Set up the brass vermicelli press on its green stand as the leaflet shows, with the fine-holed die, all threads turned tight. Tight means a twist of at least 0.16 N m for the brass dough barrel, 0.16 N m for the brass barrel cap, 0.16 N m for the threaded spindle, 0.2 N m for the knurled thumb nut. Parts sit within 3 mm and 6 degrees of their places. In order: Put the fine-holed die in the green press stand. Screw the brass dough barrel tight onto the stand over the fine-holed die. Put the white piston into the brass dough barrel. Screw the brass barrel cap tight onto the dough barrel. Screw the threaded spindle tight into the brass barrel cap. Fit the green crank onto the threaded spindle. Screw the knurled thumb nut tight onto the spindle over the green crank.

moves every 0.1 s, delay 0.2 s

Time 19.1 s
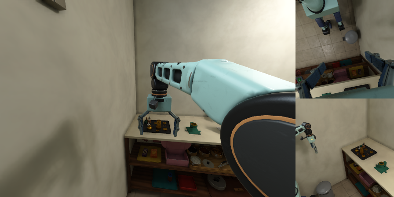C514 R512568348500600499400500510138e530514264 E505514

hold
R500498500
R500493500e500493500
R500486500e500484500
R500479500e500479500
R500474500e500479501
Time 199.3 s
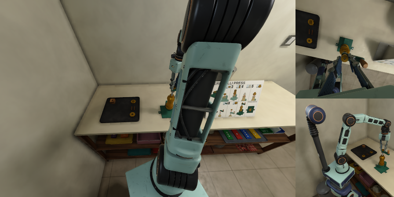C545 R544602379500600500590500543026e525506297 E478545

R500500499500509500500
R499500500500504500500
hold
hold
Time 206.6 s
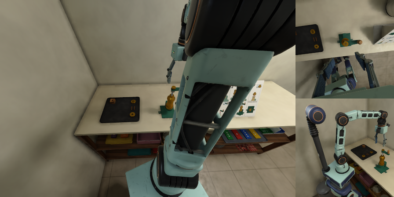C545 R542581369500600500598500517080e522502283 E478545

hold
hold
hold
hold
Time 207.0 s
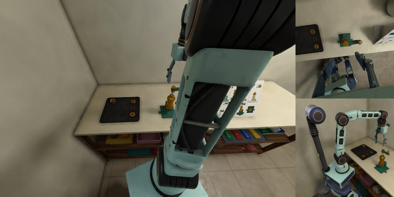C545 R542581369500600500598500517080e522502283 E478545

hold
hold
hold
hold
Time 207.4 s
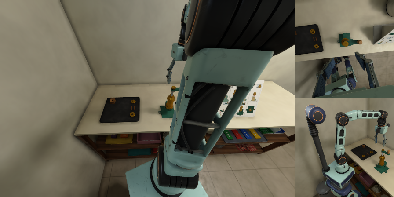C545 R542581369500600500598500517080e522502283 E478545

done
